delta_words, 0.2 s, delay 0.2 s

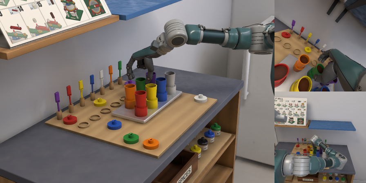R -5 502 1337, -15 99 5, -84 -15 52, 50, tips 15 14 125, 24 79 126, 6 80 126, -10 39 64, -21 39 59. Base. Camera 613, -1 38 92, 100 2 0

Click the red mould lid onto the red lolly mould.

R left 52 up 37 near 58 tipnear 4 cw 16 close 23t500509500i500490500m500490500r500501502l500500500 B500500500
